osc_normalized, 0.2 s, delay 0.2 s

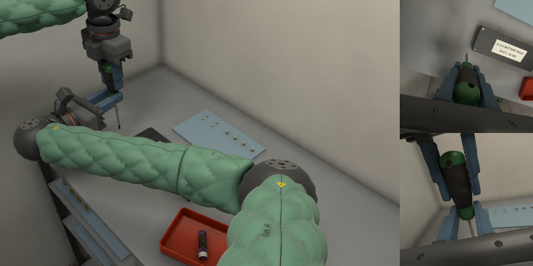R 872 55 188, 87 -48 0, -48 -87 0, 26. L 876 53 225, 0 0 -100, -49 -87 0, 32. Base. Camera 208 -237 698, 74 8 -67, 14 -99 4

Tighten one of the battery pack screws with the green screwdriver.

[0.000, 0.000, 0.000, 0.006, 0.002, -0.006, 0.17, 0.000, 0.000, 0.000, 0.000, 0.000, 0.000, 0.99, 0.000, 0.000, 0.000]
